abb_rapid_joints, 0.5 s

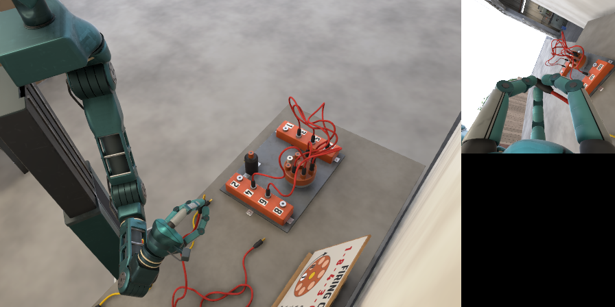R joints 101 26 71 135 -107 124, 213 -351 402, 91 41 0, -6 13 -99, 13, tips 0 -12 153, 14 8 153, -14 8 152. Torso joints 814. Base. Camera 149 -841 1180, 20 61 -77, 91 -40 -8
MoveAbsJ [100.6,25.6,71.3,134.7,-106.5,124.4], vmax, fine, tool0;
g_MoveTo 12.6;
Set_thumb [0.0,-11.7,153.1];
Set_index [13.9,8.0,152.5];
Set_middle [-14.0,8.1,152.4];
Set_torso [814.0];
Set_base [0.0,0.0,0.0];

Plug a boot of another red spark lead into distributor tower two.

MoveAbsJ [103.5,32.8,70.7,143.1,-99.4,134.4], vmax, fine, tool0;
g_MoveTo 0.0;
Set_thumb [0.0,-10.4,152.6];
Set_index [0.8,2.0,145.5];
Set_middle [-2.3,2.2,146.4];
